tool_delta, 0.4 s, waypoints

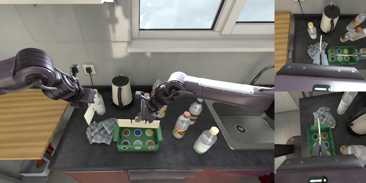R 4 531 353, -51 86 3, 5 0 100, 3. L -213 410 368, 5 87 50, 100 0 -10, 3. Base. Head 0 44. Camera 1527, 0 69 72, 100 0 0

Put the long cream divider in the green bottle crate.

R495498523503500496497 L500500500500500500497 E500500
